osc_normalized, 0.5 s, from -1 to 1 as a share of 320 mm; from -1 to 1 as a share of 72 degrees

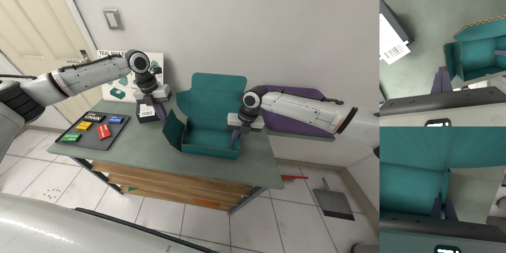R 540 -103 20, 1 0 -100, 8 -100 0, 9. L 512 222 112, 2 -21 -98, 8 -98 21, 0. Base. Head 14 47. Camera 146 20 513, 66 16 -73, 24 -97 0

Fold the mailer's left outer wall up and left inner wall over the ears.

[0.000, 0.000, 0.000, 0.000, 0.000, 0.000, 0.90, 0.012, -0.121, -0.016, -0.155, -0.011, 0.001, 0.38, 0.000, 0.000, 0.000, 0.000, 0.000]
